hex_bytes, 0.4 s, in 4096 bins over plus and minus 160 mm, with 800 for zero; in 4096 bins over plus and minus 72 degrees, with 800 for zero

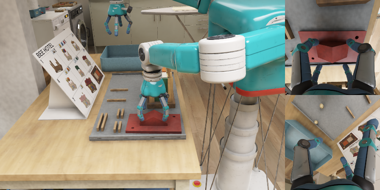R -122 271 1207, -1 100 0, -100 -1 3, 68, tips 0 -41 123, 94 0 111, 0 41 123, -96 0 108. L 19 455 773, 0 100 1, 77 0 64, 91, tips 0 53 123, 52 0 123, 0 -52 123, -52 0 123. Base. Camera 515, -2 45 89, 100 4 0

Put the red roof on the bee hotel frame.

80080080080080080074480080080080080080080080080080080080080380490E80B8027F345E800800800800800800800800800800800800800800800
